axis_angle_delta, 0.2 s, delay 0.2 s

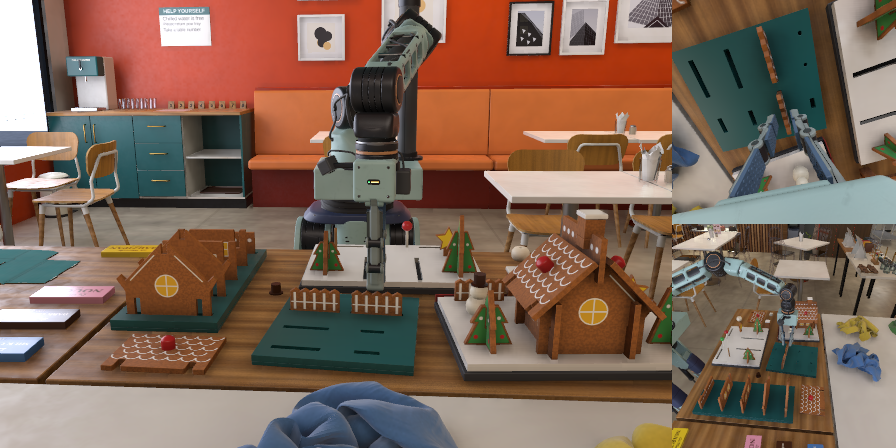R 677 44 83, 1 0 -100, -99 10 -1, 25. Base. Camera 1571 31 382, -97 -5 -24, -5 100 -1

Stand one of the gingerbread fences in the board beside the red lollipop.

position: 0.0 0.0 -3.3; rotation: 0.29 0.70 -0.66 0.7
base: 0.0 0.0 0.0
